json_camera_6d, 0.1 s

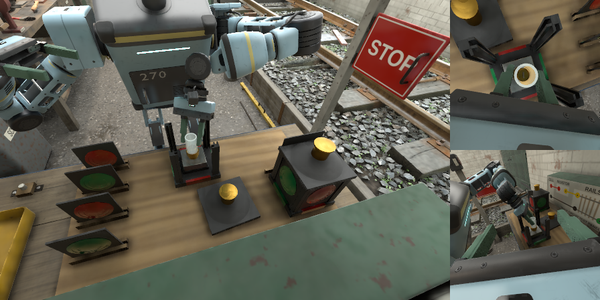R -389 -201 475, 98 15 11, -3 70 -71, 110. L -103 -30 622, -15 94 31, -97 -19 12, 39. Base. Camera 578, 3 -68 -73
{"right": {"position": [-0.389, -0.201, 0.475], "rotation": [0.185, -0.697, -0.693, -0.031, 0.700, -0.713], "gripper": 0.110}, "left": {"position": [-0.103, -0.030, 0.622], "rotation": [-0.174, 0.283, -0.943, -0.974, -0.193, 0.122], "gripper": 0.039}, "base": [0.000, 0.000, 0.000]}

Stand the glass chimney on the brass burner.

{"right": {"position": [-0.389, -0.201, 0.475], "rotation": [0.184, -0.697, -0.693, -0.031, 0.700, -0.713], "gripper": 0.110}, "left": {"position": [-0.103, -0.030, 0.622], "rotation": [-0.174, 0.282, -0.943, -0.973, -0.194, 0.122], "gripper": 0.055}, "base": [0.000, 0.000, 0.000]}
